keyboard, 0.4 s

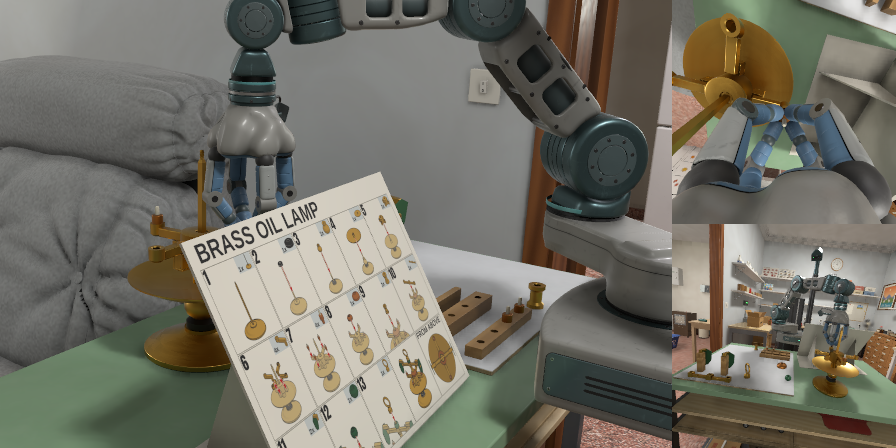R -99 299 1076, 0 100 0, 45 0 -89, 10, tips 0 -14 156, 14 0 157, 0 15 157, -15 0 157. Base. Camera 498, 1 26 96, 100 -4 0

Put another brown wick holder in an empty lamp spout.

> f9 w1 x10
